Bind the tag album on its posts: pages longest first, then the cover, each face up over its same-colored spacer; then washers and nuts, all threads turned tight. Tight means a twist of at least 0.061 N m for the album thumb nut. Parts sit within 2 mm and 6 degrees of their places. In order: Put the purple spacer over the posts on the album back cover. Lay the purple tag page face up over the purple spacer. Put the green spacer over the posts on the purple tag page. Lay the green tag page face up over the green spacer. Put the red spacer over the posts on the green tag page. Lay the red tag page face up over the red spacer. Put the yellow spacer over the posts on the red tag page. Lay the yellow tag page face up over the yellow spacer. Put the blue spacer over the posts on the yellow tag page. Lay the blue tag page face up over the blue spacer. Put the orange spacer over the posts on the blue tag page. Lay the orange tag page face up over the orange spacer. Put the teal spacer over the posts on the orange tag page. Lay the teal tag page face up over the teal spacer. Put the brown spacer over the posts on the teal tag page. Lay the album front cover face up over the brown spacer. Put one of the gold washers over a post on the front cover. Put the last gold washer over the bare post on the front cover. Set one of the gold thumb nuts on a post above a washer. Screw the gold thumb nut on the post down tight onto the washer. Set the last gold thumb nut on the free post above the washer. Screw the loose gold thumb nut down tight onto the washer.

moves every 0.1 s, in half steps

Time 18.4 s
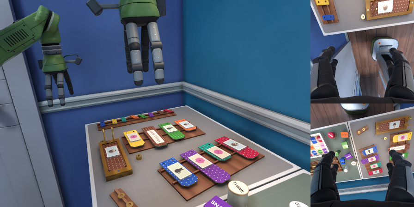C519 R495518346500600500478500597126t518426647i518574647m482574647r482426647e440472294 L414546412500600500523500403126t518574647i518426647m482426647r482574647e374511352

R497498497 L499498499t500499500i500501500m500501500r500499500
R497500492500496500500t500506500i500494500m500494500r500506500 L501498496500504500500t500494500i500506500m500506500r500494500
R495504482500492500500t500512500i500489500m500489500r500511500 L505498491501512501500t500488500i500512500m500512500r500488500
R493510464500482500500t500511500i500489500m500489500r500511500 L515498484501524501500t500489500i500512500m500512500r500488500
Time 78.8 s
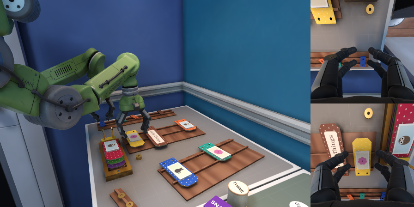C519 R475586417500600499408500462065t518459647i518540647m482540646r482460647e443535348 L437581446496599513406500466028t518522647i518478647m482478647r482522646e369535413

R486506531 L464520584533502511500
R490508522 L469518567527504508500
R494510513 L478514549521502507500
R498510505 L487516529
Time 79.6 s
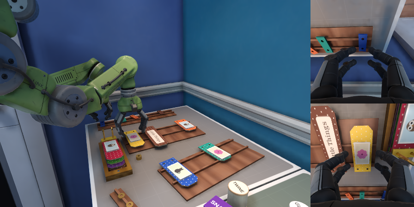C519 R473589422500600500408500462065t518459647i518540647m482540646r482460647e444536352 L430587463489594533405500468029t518522647i518478647m482478647r482523646e367537410

hold
hold
hold
R502500496
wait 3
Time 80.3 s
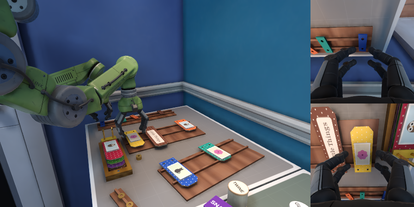C519 R474589422500600500408500462065t518459647i518540647m482540646r482460647e444536352 L430587463489594533405500468029t518522647i518478647m482478647r482523646e367537410

R498506499t500502500i500497500m500497500r500503500 L499506497
R498514499t500504500i500494500m500494500r500506500 L499514497
R498520499t500502500i500498500m500498500r500502500 L498522499
R499520497i500501500m500501500r500499500 L500522500
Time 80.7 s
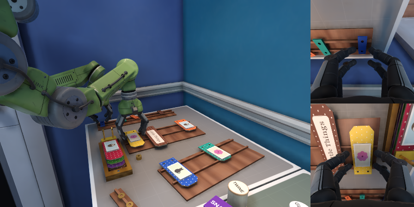C519 R473592422500600500408500462059t518462647i518537647m482537646r482463647e444537352 L429591463489594533405500468029t518522647i518478647m482478647r482523646e367538410

R499520497i500502500 L501520498
R499514497 L501514498
R498508499
L498502499
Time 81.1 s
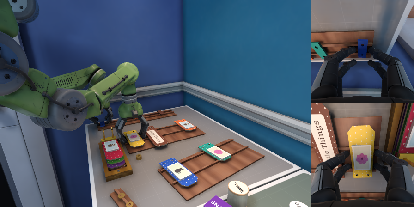C519 R473595422500600500408500462061t518462647i518538647m482538646r482462647e444538351 L430593463489594533405500468029t518522647i518478647m482478647r482523646e367538410

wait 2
Rt500503500i500497500m500497501r500503500
Rt500505500i500495500m500495501r500505500
Rt500501500i500499500m500499500r500501500 L499498497499500502500
Rt500503499i500495499m500495499r500505499
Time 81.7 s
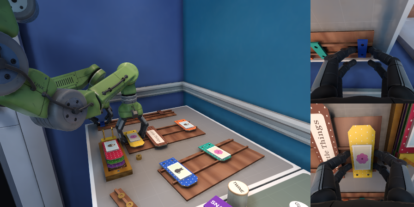C519 R473595422500600500408500462055t518465647i518535647m482536647r482465647e444538351 L429593463489594532405500468029t518522647i518478647m482478647r482523646e367538410

R501498498t500503499
R501490498
R499478497r500504500
R497460497
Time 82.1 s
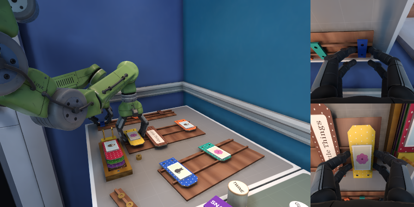C519 R473593422500600500408500462053t518466646i518534646m482535646r482466646e444537351 L430593463489594532405499468029t518522647i518478647m482478647r482523646e367538410

R494440493
R487420481i500496500
R476410465
R462420443
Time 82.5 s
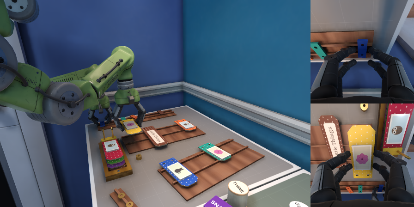C519 R471578419500600500408501462053t518466646i518534646m482535646r482466647e442532349 L430593463488594532405499468029t518522647i518478647m482478647r482523646e367538410

R450438427
R446464416
R447484419497502501500
R457510434
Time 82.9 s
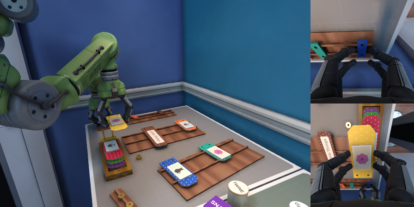C519 R461569403501600501407501462053t518466646i518534647m482535646r482466647e436529334 L429593463489594532405499468029t518522647i518478647m482478647r482523646e367538410

R472528456
R486532478
R494524493
R500512500500500500500
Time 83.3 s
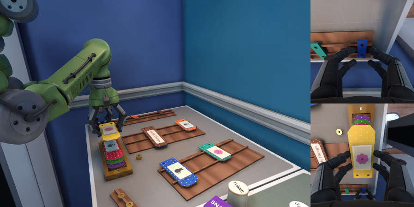C519 R457574397500600500407500463053t518466646i518534647m482535646r482466647e434532327 L429592463489594532405499468029t518522647i518478647m482478647r482523646e367538410

L500500500
R499502497
hold
hold
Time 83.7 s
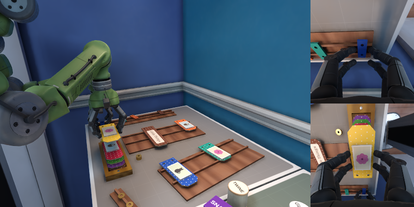C519 R457575397500600500407500463053t518466646i518534647m482535646r482466647e434532327 L429593463489594532405499468029t518522647i518478647m482478647r482523646e367538410

R500506500 Lt500496500i500504500m500504500r500498501
R500514500 Lt500494500i500506500m500506500r500495501
R500520500 Lr500495500
R500522500 Lt500497499i500503499m500503499r500497499
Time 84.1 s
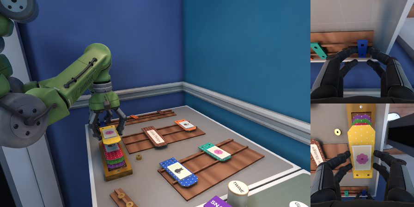C519 R457577397500600500407500463053t518466646i518534647m482535646r482466647e434534327 L430593463489594532405499468020t518517647i518482647m482482647r482519647e367538410

R500518500 Li500502499r500497499
R500512500 Li500503499m500501500r500498500
hold
Lt500497499i500505499m500503499r500497499
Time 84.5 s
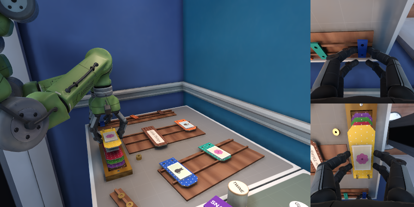C519 R457580398500600500407500463053t518466646i518534647m482535646r482466647e434535326 L430593463489594532405499468019t518517647i518482647m482484647r482517647e367538410

Li500504499
Lt500496499m500503499r500497499
R499502497
R499508497
R500516500
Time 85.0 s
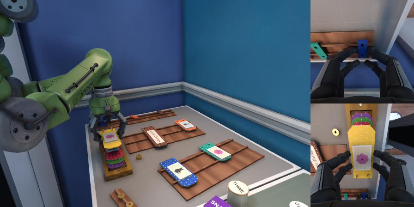C519 R457581397500600500407500463053t518466646i518534647m482535646r482466647e434535326 L430593463489594532405499468018t518516647i518483647m482487645r482513645e367538410

R500526500
R501532498500502500500
R498526499 Lt500498499r500501500
R498516499 Lm500499500
